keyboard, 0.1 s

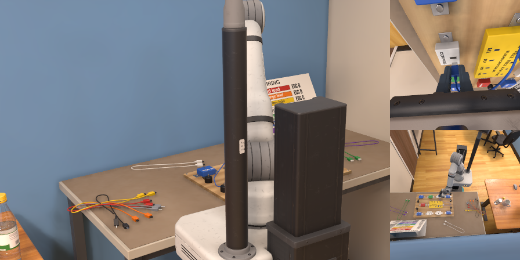R 239 682 1723, 48 83 29, -52 0 85, 14. Base. Camera 1576, -1 29 96, 100 3 0

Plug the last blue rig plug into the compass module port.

> f2 s1 x14
